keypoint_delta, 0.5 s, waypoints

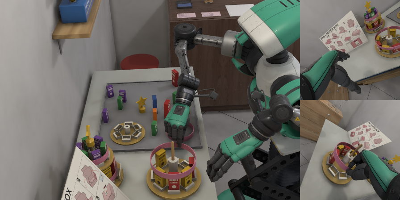R 54 902 1028, -8 97 -22, -40 -23 -89, 0, tips 15 42 124, 16 53 125, 6 45 63, -10 43 56, -22 42 51. L 178 749 740, 0 100 0, 99 0 14, 96, tips 15 12 123, 21 -106 124, 4 -106 125, -13 -107 122, -28 -104 102. Base. Camera 1009, -3 57 82, 100 6 0

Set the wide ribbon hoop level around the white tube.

R500536500t501512495i502487495m500500500r500500500l500500500 L500500500 B500500500
